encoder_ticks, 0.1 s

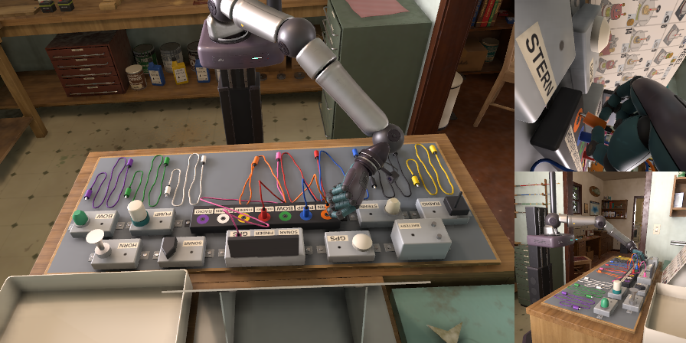R joints -35 90 19 35 90 -82 -124, 667 249 970, 1 -84 -54, 100 -2 5, 1, tips 19 36 106, 18 59 108, 6 45 63, -10 43 56, -22 42 51. Torso joints 864. Base. Camera 1314 123 1708, -73 -4 -68, 0 100 -6
1654,3073,2261,2442,3077,1118,633,1,19,36,106,18,59,108,6,45,63,-10,43,56,-22,42,51,864,0,0,2048

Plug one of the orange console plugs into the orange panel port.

1651,3078,2262,2434,3078,1118,629,0,20,54,95,22,43,97,7,45,63,-11,43,56,-21,41,52,864,0,0,2048
